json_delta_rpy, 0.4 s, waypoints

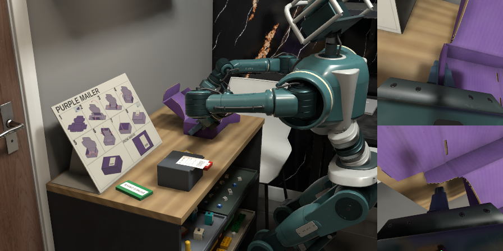R 602 -125 830, 47 25 -85, -7 97 25, 0. L 513 80 800, 71 6 -70, 9 -100 0, 9. Base. Camera -313 1514 1489, 47 -80 -37, -86 -51 -1

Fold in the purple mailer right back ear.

{"right": {"position": {"x": -40.6, "y": -7.5, "z": -27.5}, "rotation": {"roll": -0.3, "pitch": 2.1, "yaw": 0.9}}, "left": {"position": {"x": 0.6, "y": 1.0, "z": -4.8}, "rotation": {"roll": 0.2, "pitch": -1.0, "yaw": 0.3}, "grip": 0.00}}
